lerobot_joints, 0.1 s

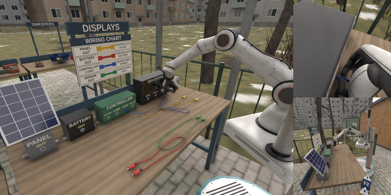R joints -25 53 74 -52 49 111, 790 250 33, 22 33 -92, 43 -88 -21, 0, tips 25 53 154, 26 81 156, 9 64 90, -15 61 81, -31 59 73. Torso joints 537. Base. Camera -317 756 594, 85 -27 -44, -30 -95 -1
{"j1.pos": -24.6, "j2.pos": 52.7, "j3.pos": 74.1, "j4.pos": -51.7, "j5.pos": 48.8, "j6.pos": 111.2, "grip.pos": 0, "thumb_x.pos": 25.0, "thumb_y.pos": 52.7, "thumb_z.pos": 154.1, "index_x.pos": 25.8, "index_y.pos": 81.0, "index_z.pos": 156.0, "middle_x.pos": 9.3, "middle_y.pos": 64.0, "middle_z.pos": 89.9, "ring_x.pos": -14.8, "ring_y.pos": 61.2, "ring_z.pos": 80.5, "little_x.pos": -30.9, "little_y.pos": 59.1, "little_z.pos": 73.0, "t1.pos": 536.5, "forward.pos": 0.0, "left.pos": 0.0, "turn_left.pos": 0.0}

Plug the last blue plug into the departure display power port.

{"j1.pos": -24.7, "j2.pos": 53.3, "j3.pos": 73.0, "j4.pos": -51.5, "j5.pos": 49.3, "j6.pos": 110.6, "grip.pos": 0, "thumb_x.pos": 28.5, "thumb_y.pos": 71.2, "thumb_z.pos": 144.6, "index_x.pos": 29.3, "index_y.pos": 64.0, "index_z.pos": 146.5, "middle_x.pos": 9.3, "middle_y.pos": 63.4, "middle_z.pos": 89.2, "ring_x.pos": -14.3, "ring_y.pos": 61.6, "ring_z.pos": 79.7, "little_x.pos": -30.9, "little_y.pos": 59.1, "little_z.pos": 72.0, "t1.pos": 536.5, "forward.pos": 0.0, "left.pos": -0.1, "turn_left.pos": 0.0}
